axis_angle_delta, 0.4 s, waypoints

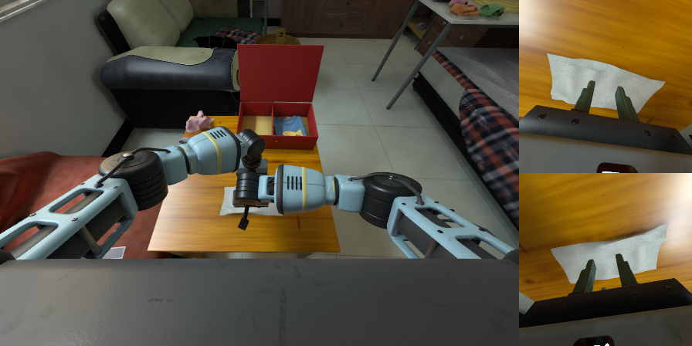R 447 26 608, 18 0 -98, -1 100 0, 37. L 539 28 603, -15 1 -99, 0 -100 -1, 38. Base. Head 0 58. Camera 207 0 1217, 53 0 -85, 0 -100 0

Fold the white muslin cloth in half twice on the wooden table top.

right position: 0.1 0.4 -4.9; rotation: 0.12 -0.12 -0.98 4.1
left position: -0.6 -0.4 -4.5; rotation: -0.18 0.17 -0.97 4.2
base: 0.0 0.0 0.0
